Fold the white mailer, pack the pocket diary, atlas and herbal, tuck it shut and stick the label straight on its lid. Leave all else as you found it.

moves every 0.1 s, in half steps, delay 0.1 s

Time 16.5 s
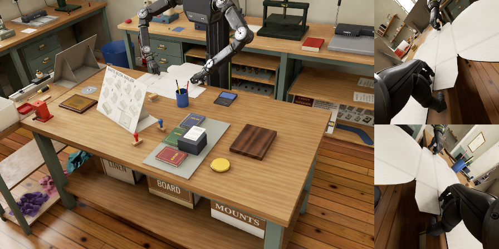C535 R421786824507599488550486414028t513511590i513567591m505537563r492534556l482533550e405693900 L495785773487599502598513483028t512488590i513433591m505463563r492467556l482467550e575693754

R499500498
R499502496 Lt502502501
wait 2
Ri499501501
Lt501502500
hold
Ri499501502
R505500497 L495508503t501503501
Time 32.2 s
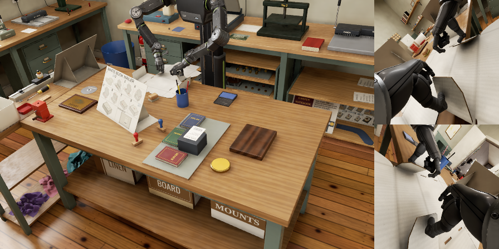C535 R431773813505598480523480405030t515509591i513568591m505537563r492534556l482533550e390677884 L462773792480598497597520511029t514489591i513433591m505463563r492467556l482467550e543688756

R451418542 L556418469t499500500e581426487
R470422527 L534422481501510498500
R487442512 L514442492
R495466505500498500500t500501500
L502486501
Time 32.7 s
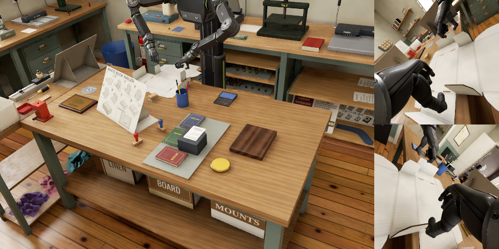C535 R424758820506598484533482407029t513510591i513568591m505537563r492534556l482533550e387664892 L470758787483598500598517501029t513489591i513433591m505463563r492467556l482467550e554677755

R501494502
hold
hold
hold
Lt501501503i500497504m500500503r500500501
Lt503506509i501490511m500499517r500502510l500501503
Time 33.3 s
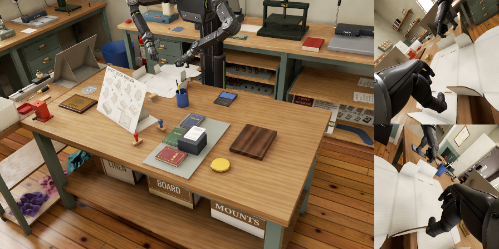C535 R423757820506598483533482407028t513511591i513568591m505537563r492534556l482533550e387664892 L470757787483598500598517501030t513490591i513432592m505463563r492467556l482467550e554676754

Lt500513513i502483513m499481535r498489534l500500521
Lt498518510i503483508m498454538r497461545l497481538
Lt499514504i504490502m499455524r497446534l493452534
Lt499508500m500468508r499454513l494446515
Lt500503499i502499500m500483500r501478500l496464499
